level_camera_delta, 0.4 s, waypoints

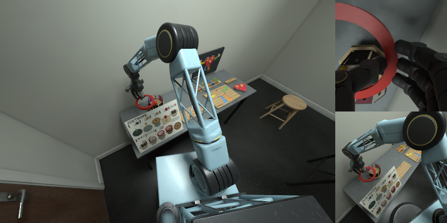R -243 716 690, 0 100 1, -71 -1 70, 12, tips 0 -18 174, 30 13 177, 0 18 178, -30 12 176. Camera 917, 0 80 59, 100 0 0

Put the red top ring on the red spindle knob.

R556508550499472499488t500526487i500487495m500483493r500489495
